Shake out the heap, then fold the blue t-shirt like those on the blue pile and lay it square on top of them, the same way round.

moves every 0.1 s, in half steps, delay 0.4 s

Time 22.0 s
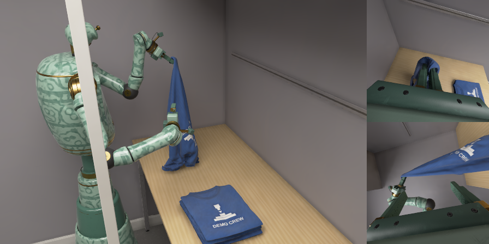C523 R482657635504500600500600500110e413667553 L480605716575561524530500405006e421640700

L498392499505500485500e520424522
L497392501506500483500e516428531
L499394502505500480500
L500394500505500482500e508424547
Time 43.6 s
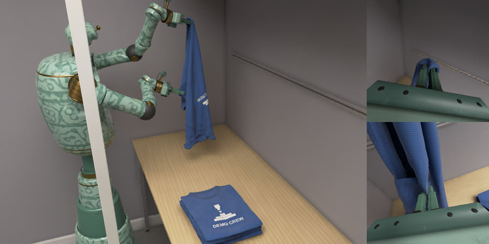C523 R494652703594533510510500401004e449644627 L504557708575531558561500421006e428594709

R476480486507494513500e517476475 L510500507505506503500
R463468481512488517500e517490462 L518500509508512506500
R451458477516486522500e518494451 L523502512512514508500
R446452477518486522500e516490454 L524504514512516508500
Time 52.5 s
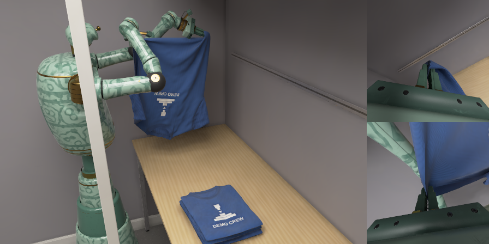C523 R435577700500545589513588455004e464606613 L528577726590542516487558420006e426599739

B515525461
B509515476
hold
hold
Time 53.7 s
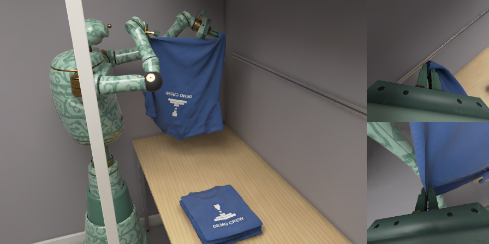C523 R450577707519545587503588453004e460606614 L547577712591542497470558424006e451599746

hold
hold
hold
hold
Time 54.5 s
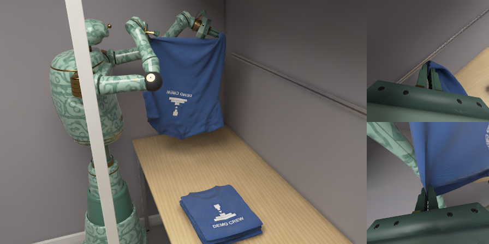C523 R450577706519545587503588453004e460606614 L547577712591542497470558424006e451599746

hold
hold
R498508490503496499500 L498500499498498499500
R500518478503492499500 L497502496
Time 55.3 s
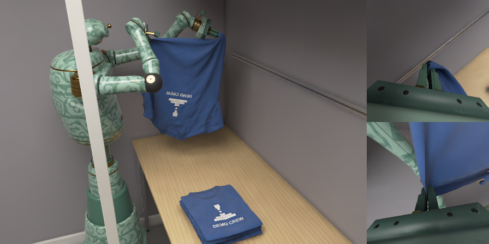C523 R450579704517544588505589454004e459610612 L547578712591542497471557423006e451600746

R501542453505482498500 L495508493494494499500
R502542452505482498500 L495508493495494497500
R503540450505482498500 L496508491495494497500
R502538452505484498500e468560470 L496508491494494499500
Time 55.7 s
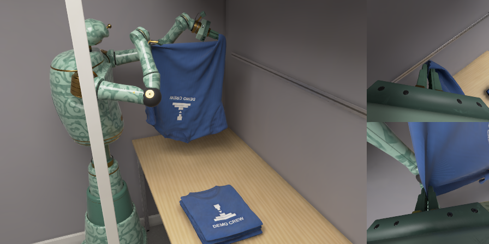C523 R451586695508541591510590458004e458621606 L546579710591541499474554420006e451601745

R502532461504486497500e472548479 L496508494496494500500
R500524473501490498500e480530486 L497504496496496500500
R499512488500494500500e490514493
L497500501
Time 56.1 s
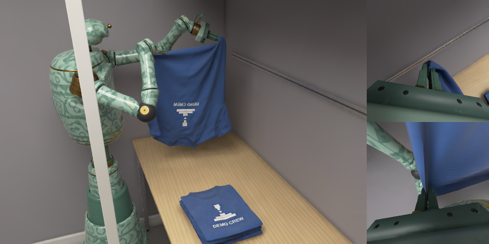C523 R452596683496536593518592465004e450639596 L546582708592540501479550416006e451604744

hold
hold
hold
hold
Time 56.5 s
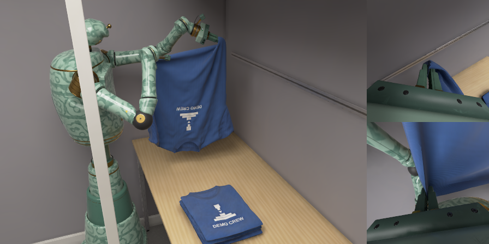C523 R452600680491536593520592467004e447643594 L545582707592540502481548415006e451605743

hold
hold
hold
hold
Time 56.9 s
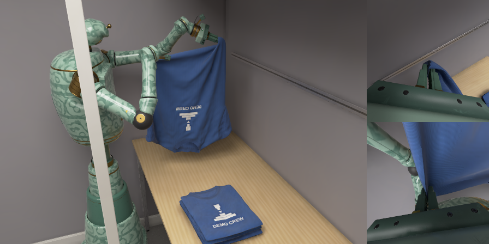C523 R452600680492536593520592466004e448643594 L545582708592540502481548415006e451605743

hold
hold
hold
R470450590e543452578 L471450593
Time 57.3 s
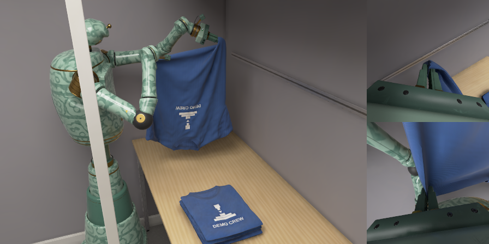C523 R452600680492536593520592466004e448643594 L545582708592540502481548415006e451605743

R445410670e569404647 L445408670
R450430647e544420617 L453426649
R480484548 L483484552
R527560402e464578421 L528562404502498501500
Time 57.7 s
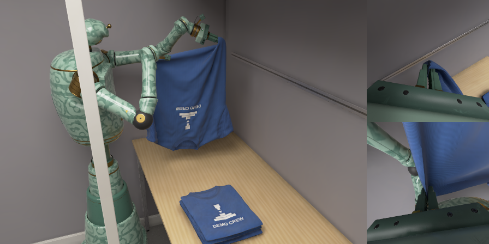C523 R451596685491535593520592467004e451639601 L544579713591540502481549415006e451604748

R558614310e421628355 L557616309
R544594352 L544594347
R506526467498498499500 L507524463
R464434610e555434573 L465434612
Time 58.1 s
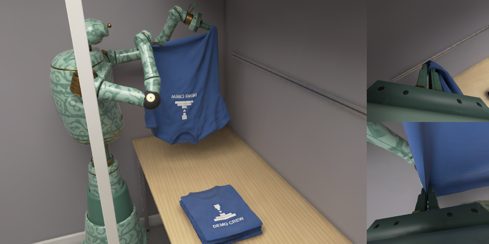C523 R447593699492536593520592466004e454635608 L539575727592540502481548414006e450604754

R441380687e584374644 L443380691
R454406638e554398615 L455404641
R486474527e509478531 L488474528
R531558390e465578424 L530560392
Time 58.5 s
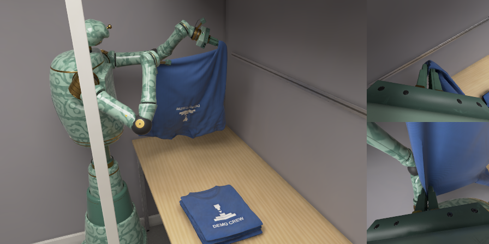C523 R451599686491535593520592467004e450642600 L543582713591540503481549415006e451607749

R557614318e420628356 L555616317
R539592365e428592390 L540594363
R506526471e480518469 L506522470
R467436604e555434573 L466434606
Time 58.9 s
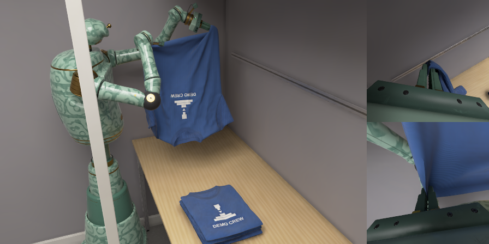C523 R447593697492536593521592467004e454636608 L540575725591540502481548415006e450604754

R444380680e584376644 L443378682
R454408636e554400610 L457406637
R485470530e511474530 L488470532
R529538394e473560426 L528542396
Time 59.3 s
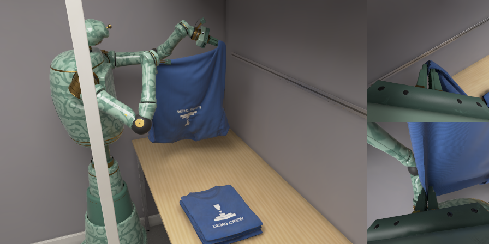C523 R452603681492535593520592467004e445647594 L545585709591541503481549415006e451608744

R557580318e438598361 L555580317
R540566363 L541566362
R512526454 L511522452
hold
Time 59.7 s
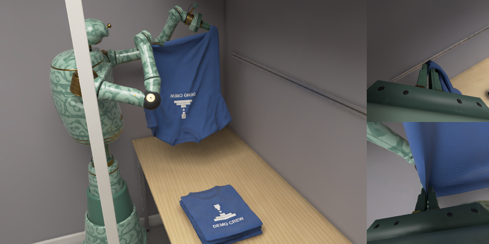C523 R447591697492536593521592466004e455634608 L540574725592540502481548414006e450603753

hold
R498500499
hold
hold
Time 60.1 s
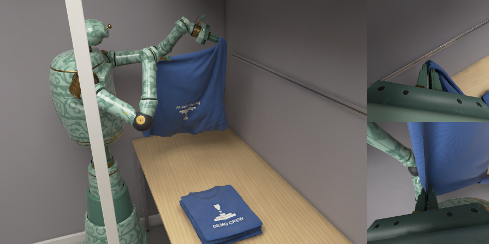C523 R452600680492535593521592467004e448643594 L545582708591540503481549415006e451605742

hold
hold
hold
hold
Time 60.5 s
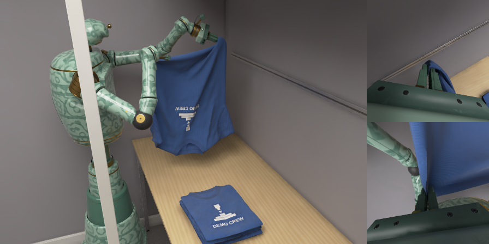C523 R453600678492535593520592467004e447643594 L546582706591540503481549415006e451605742

hold
hold
hold
hold
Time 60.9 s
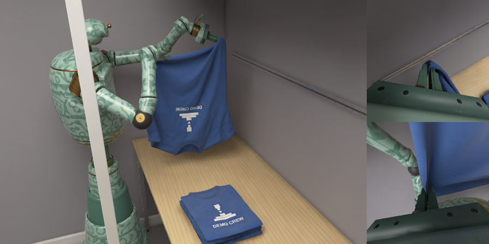C523 R452600680492536593520592467004e447643594 L545582708591540503481549415006e451605743

hold
hold
hold
hold
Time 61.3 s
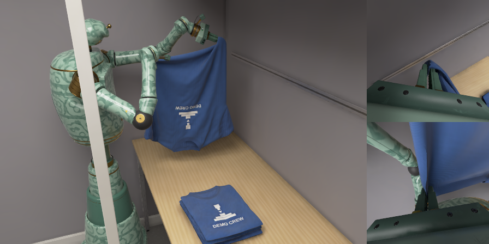C523 R452600680492536593521592467004e447643594 L545582708591540503481549415006e451605743

hold
hold
hold
hold
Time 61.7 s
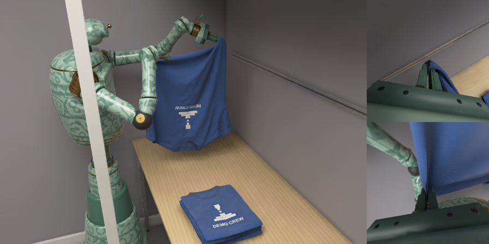C523 R452600680492536593520592467004e447643594 L545582708591540503481549415006e451605743

hold
hold
hold
hold
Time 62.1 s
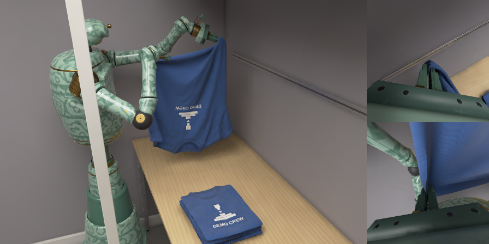C523 R452600680492536593520592467004e447643594 L545582707591540503481549415006e451605743

hold
hold
hold
hold
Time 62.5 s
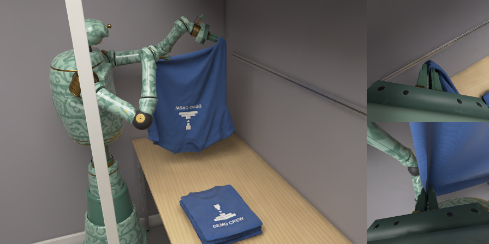C523 R452600680492536593520592467004e447643594 L545582708591540503481549415006e451605743

hold
hold
hold
hold
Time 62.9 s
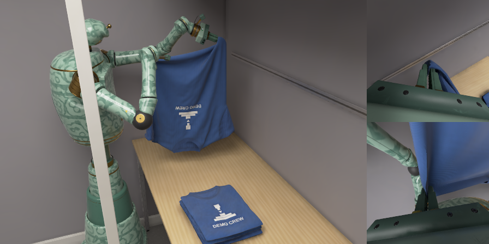C523 R452600680492536593520592467004e447643594 L545582708591540503481549415006e451605743

hold
hold
hold
hold
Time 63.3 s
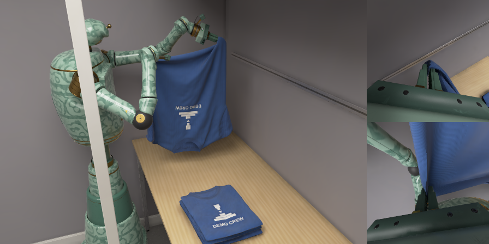C523 R452600680492536593520592467004e447643594 L545582708591540503481549415006e451605743

hold
hold
hold
hold
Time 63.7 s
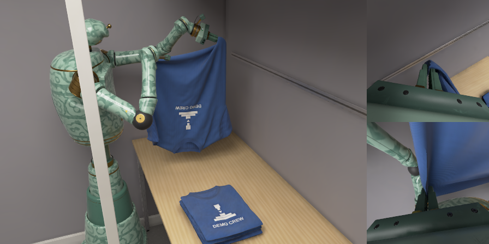C523 R452600680492536593520592467004e447643594 L545582708591540503481549415006e451605743

hold
hold
hold
hold
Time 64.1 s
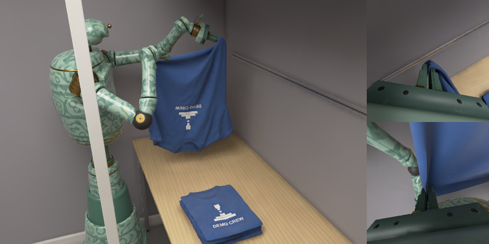C523 R452600680492536593520592467004e447643594 L545582708591540503481549415006e451605743

hold
hold
hold
hold
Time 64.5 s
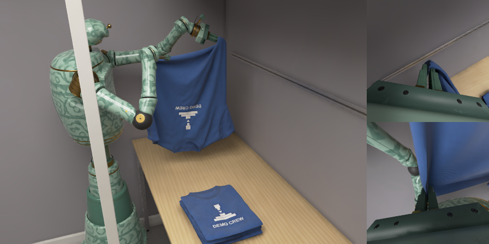C523 R452600680492536593520592467004e447643594 L545582708591540503481549415006e451605743

hold
hold
hold
hold
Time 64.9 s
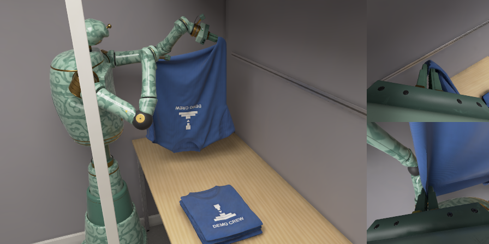C523 R452600680492536593520592467004e447643594 L545582708591540503481549415006e451605743

hold
hold
hold
hold
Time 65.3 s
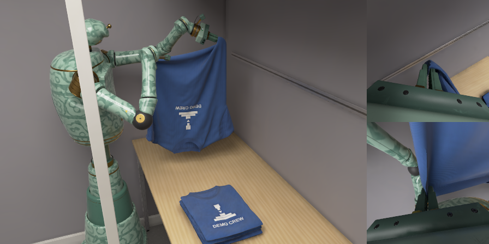C523 R452600680492536593520592467004e447643594 L545582708591540503481549415006e451605743

hold
hold
hold
hold
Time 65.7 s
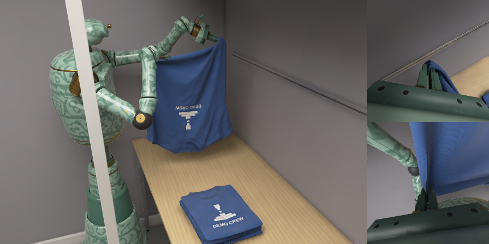C523 R452600680492536593520592467004e447643594 L545582708591540503481549415006e451605743

hold
hold
hold
hold
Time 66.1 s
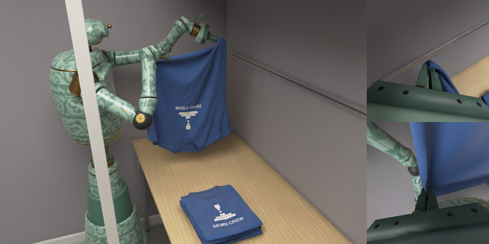C523 R452600680492536593520592467004e447643594 L545582708591540503481549415006e451605743

hold
hold
hold
hold
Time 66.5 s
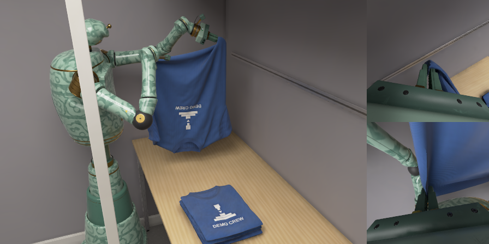C523 R452600680492536593520592467004e447643594 L545582708591540503481549415006e451605743

hold
hold
hold
hold
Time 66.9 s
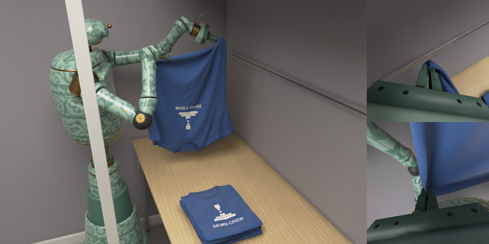C523 R452600680492536593520592467004e447643594 L545582708591540503481549415006e451605743

hold
hold
hold
hold
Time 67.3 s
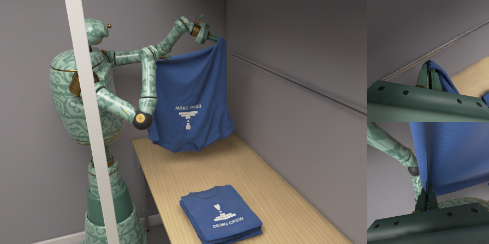C523 R452600680492536593520592467004e447643594 L545582708591540503481549415006e451605743

hold
hold
hold
hold
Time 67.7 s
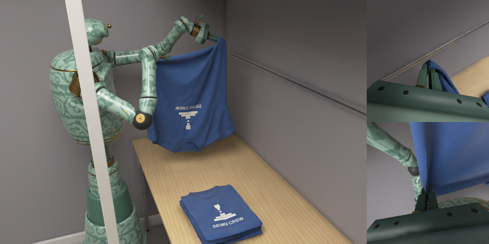C523 R452600680492536593520592467004e447643594 L545582708591540503481549415006e451605743

hold
hold
hold
hold
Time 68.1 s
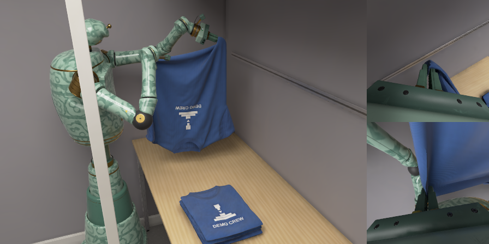C523 R452600680492536593520592467004e447643594 L545582708591540503481549415006e451605743

hold
hold
hold
hold
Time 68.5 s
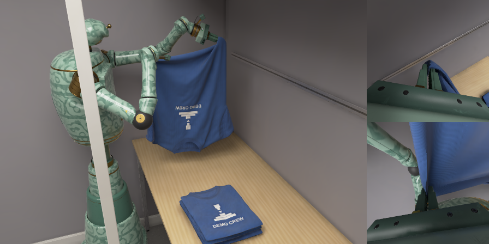C523 R452600680492536593520592467004e447643594 L545582708591540503481549415006e451605743

hold
hold
hold
hold
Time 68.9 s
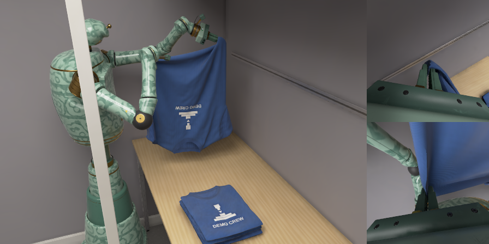C523 R452600680492536593520592467004e447643594 L545582708591540503481549415006e451605743

hold
hold
hold
hold
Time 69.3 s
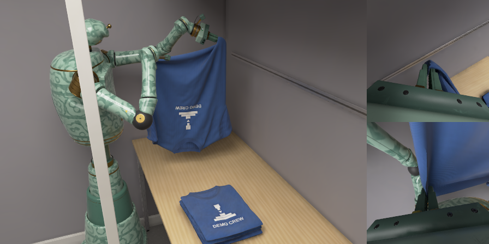C523 R452600680492536593520592467004e447643594 L545582708591540503481549415006e451605743

hold
hold
hold
hold
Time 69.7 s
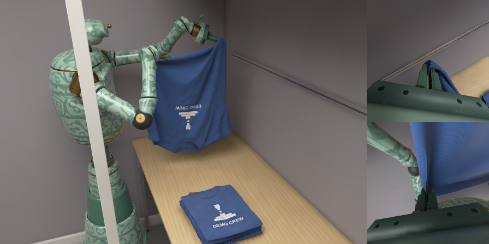C523 R452600680492536593520592467004e447643594 L545582708591540503481549415006e451605743

hold
hold
hold
hold
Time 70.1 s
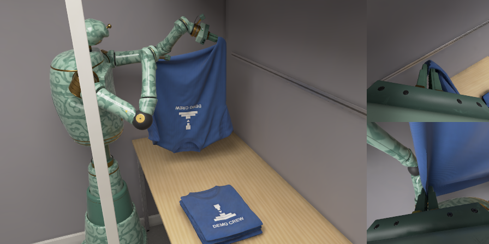C523 R452600680492536593520592467004e447643594 L545582708591540503481549415006e451605743

hold
hold
hold
hold
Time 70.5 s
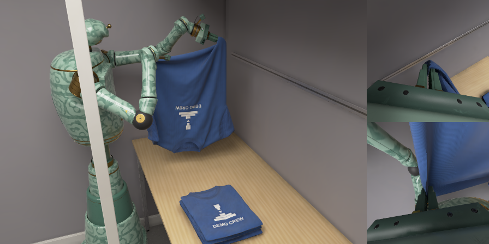C523 R452600680492536593520592467004e447643594 L545582708591540503481549415006e451605743

hold
hold
hold
hold
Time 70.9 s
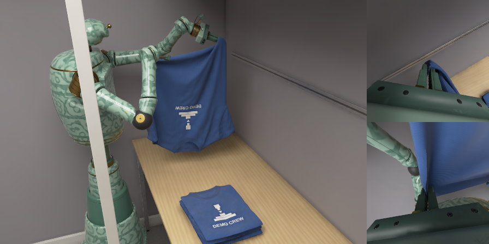C523 R452600680492536593520592467004e447643594 L545582708591540503481549415006e451605743

hold
hold
hold
hold
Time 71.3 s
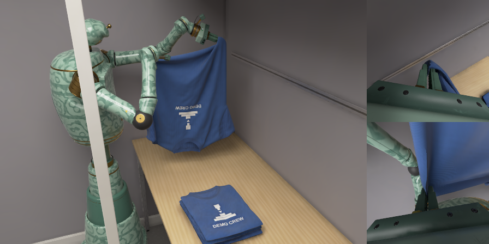C523 R452600680492536593520592467004e447643594 L545582708591540503481549415006e451605743

hold
hold
hold
hold
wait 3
